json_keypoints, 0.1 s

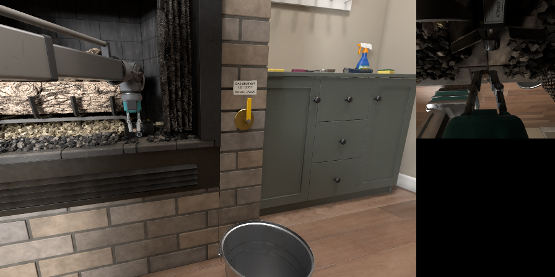R 433 870 600, 0 0 -100, 100 0 0, 15. Camera 476 50 742, 27 93 -23, 96 -28 0
{"arm": {"points": [432.3, 869.8, 719.6, 415.4, 870.1, 599.6, 449.9, 870.0, 599.7]}}

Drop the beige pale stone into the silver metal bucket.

{"arm": {"points": [432.9, 870.0, 722.6, 423.2, 870.3, 602.5, 443.2, 870.3, 602.6]}}
